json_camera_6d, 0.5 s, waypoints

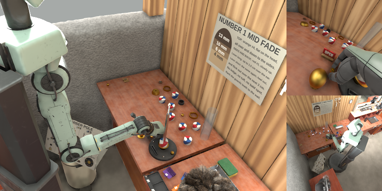R 52 235 1375, -16 62 77, 87 -29 41, 8, tips 20 36 149, 21 74 151, 8 52 89, -13 49 79. Base. Camera 1836, 5 -77 -64
{"arm": {"position": [0.052, 0.235, 1.375], "rotation": [-0.471, -0.733, 0.491, 0.868, -0.286, 0.407], "gripper": 0.008, "thumb": [0.020, 0.036, 0.149], "index": [0.021, 0.074, 0.151], "middle": [0.008, 0.052, 0.089], "ring": [-0.013, 0.049, 0.079]}, "base": [0.000, 0.000, 0.000]}

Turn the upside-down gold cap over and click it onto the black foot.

{"arm": {"position": [0.052, 0.236, 1.376], "rotation": [-0.472, -0.733, 0.491, 0.868, -0.287, 0.406], "gripper": 0.000, "thumb": [0.020, 0.045, 0.147], "index": [0.022, 0.063, 0.149], "middle": [0.008, 0.052, 0.087], "ring": [-0.013, 0.049, 0.077]}, "base": [0.000, 0.000, 0.000]}
